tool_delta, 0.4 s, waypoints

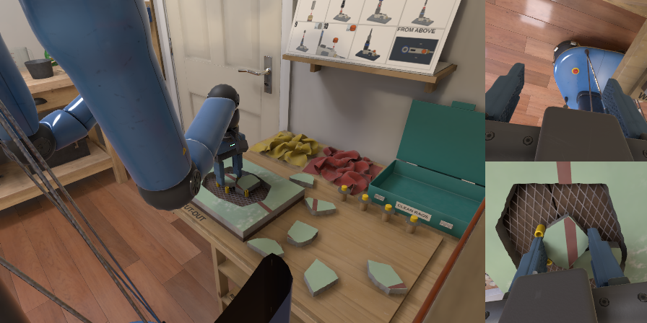R -56 459 710, 0 100 0, 77 0 64, 50. L -321 406 850, 0 100 0, 78 0 -63, 94. Base. Camera 1318, -2 50 86, 100 4 0

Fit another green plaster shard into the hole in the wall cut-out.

R500500498500500500515 L500500500 B500500500
